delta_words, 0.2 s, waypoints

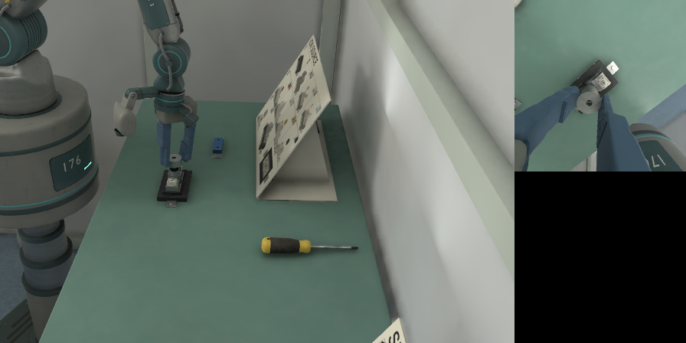R -191 695 1150, -9 99 -6, -85 -11 -52, 35. Camera 1601, 1 53 85, 100 -3 0

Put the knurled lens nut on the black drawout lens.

R left 2 down 5 away 2 tipnear 3 tipright 2 close 10
